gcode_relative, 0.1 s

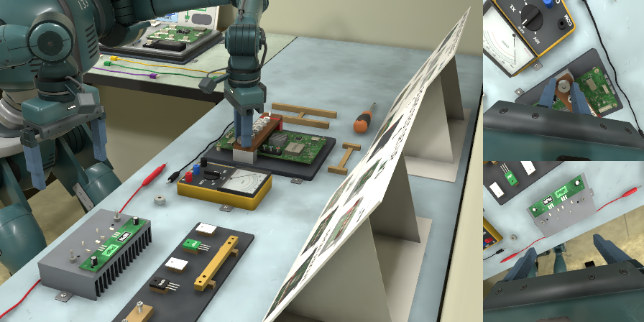R 451 -261 959, 0 0 -100, 0 -100 0, 110. L 481 150 865, 0 0 -100, -84 54 0, 29. Base. Camera 1192 -788 1413, -54 71 -46, 80 61 0

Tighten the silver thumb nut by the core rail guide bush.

T2 G91 G1 X0.2 Y-0.1 Z-0.6 A0.0 B0.0 C12.7 S28.7
